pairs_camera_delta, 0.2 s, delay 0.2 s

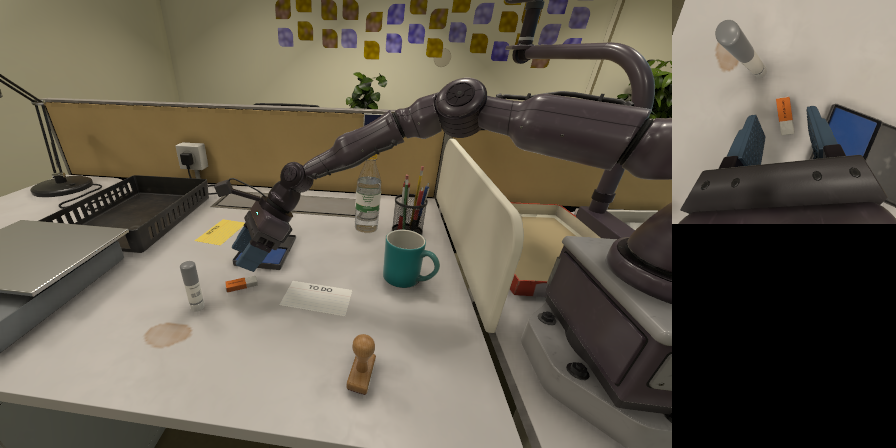R -177 59 624, -58 80 15, -39 -43 81, 53. Camera 415, 1 -89 -46

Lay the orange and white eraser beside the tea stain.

position x=-19 y=+28 z=+3 rotation rx=-0.5 ry=+0.5 rz=+0.1
